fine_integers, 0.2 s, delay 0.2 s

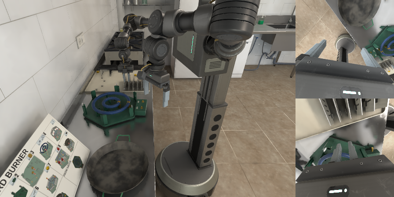R 431 -340 137, 0 2 -100, -94 34 0, 22. L 418 325 383, 0 0 -100, 38 -93 0, 110. Base. Camera 622 927 790, -23 -81 -54, -96 28 -1
43063,-34011,13673,-17951,25620,184,2172,41799,32471,38268,30820,6023,-45,11000,0,0,0

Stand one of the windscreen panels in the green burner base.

38011,-45096,13630,-18231,25476,126,2172,41773,32416,38300,30831,6024,-31,11000,-2,0,2
